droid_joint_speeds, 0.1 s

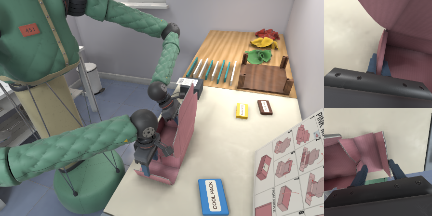R joints 62 33 -78 96 68 -87 46, 769 -75 80, -1 4 -100, 25 -97 -4, 62. L joints 52 49 -82 114 23 -79 88, 719 222 26, 54 16 -83, 26 -96 -2, 9. Torso joints 784. Base. Camera 1112 -411 699, -50 62 -61, 80 59 -6

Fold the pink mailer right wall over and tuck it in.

[-0.01, -0.16, -0.01, -0.02, -0.05, -0.04, 0.13, 0.45, 0.00, 0.00, 0.00, 0.00, 0.00, 0.00, 0.00, 0.93, 0.000, 0.000, 0.000, 0.00]
